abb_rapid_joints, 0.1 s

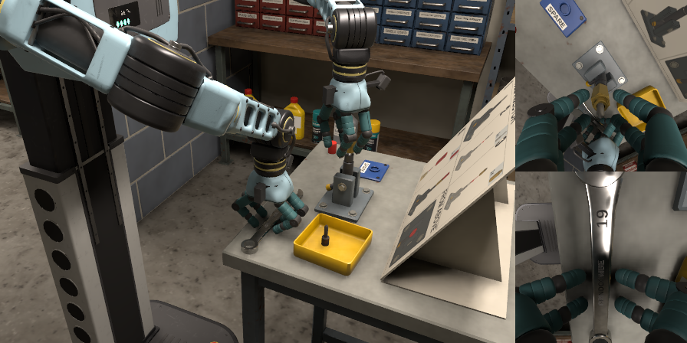R joints 75 7 -119 89 74 -60 90, 366 13 -7, 0 0 -100, 100 -1 0, 29, tips 19 -23 109, 19 22 109, -19 23 109, -19 -23 109. L joints 74 39 -86 100 -104 86 22, 465 135 143, 0 0 -100, 78 -63 0, 28, tips 19 22 131, 19 -22 131, -19 -22 131, -19 21 131. Torso joints 807. Base. Camera 682 -688 575, -38 77 -51, 90 43 -1
T_ROB_R: MoveAbsJ [75.4,7.3,-118.8,88.6,73.9,-59.8,90.1], vmax, fine, tool0;
T_ROB_R: g_MoveTo 28.8;
T_ROB_R: Set_thumb [18.6,-22.9,108.9];
T_ROB_R: Set_index [18.6,22.1,108.9];
T_ROB_R: Set_middle [-18.6,22.9,108.8];
T_ROB_R: Set_ring [-18.6,-22.9,108.9];
T_ROB_L: MoveAbsJ [73.6,39.0,-86.0,100.2,-103.6,85.9,22.1], vmax, fine, tool0;
T_ROB_L: g_MoveTo 27.9;
T_ROB_L: Set_thumb [18.7,22.1,131.0];
T_ROB_L: Set_index [18.6,-22.1,131.1];
T_ROB_L: Set_middle [-18.6,-21.7,130.8];
T_ROB_L: Set_ring [-18.6,21.3,131.0];
Set_torso [807.2];
Set_base [0.0,0.0,0.0];

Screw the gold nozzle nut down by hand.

T_ROB_R: Set_thumb [18.6,-22.5,109.6];
T_ROB_R: Set_index [18.6,22.0,109.0];
T_ROB_R: Set_middle [-18.6,23.0,108.8];
T_ROB_R: Set_ring [-18.6,-23.0,108.9];
T_ROB_L: MoveAbsJ [72.4,37.1,-83.9,97.2,-104.5,87.0,56.6], vmax, fine, tool0;
T_ROB_L: g_MoveTo 27.8;
T_ROB_L: Set_thumb [18.7,22.0,131.0];
T_ROB_L: Set_index [18.6,-22.0,131.2];
T_ROB_L: Set_middle [-18.6,-21.2,130.8];
T_ROB_L: Set_ring [-18.6,21.6,131.1];
Set_base [0.1,-0.1,0.0];
